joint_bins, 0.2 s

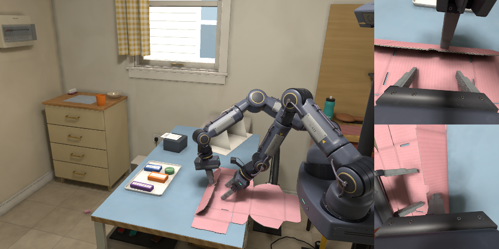R joints 1 69 19 61 -34 74 -54, 556 -98 48, -25 4 -97, 96 -14 -25, 0. L joints -55 72 -23 105 52 -19 -16, 487 -75 18, 62 -9 -78, -14 -99 0, 100. Torso joints 564. Base. Camera 496 1126 776, 14 -93 -34, -99 -15 1

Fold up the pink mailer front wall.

129 128 127 137 127 120 131 0 128 128 128 128 128 128 128 231 128 128 128 128
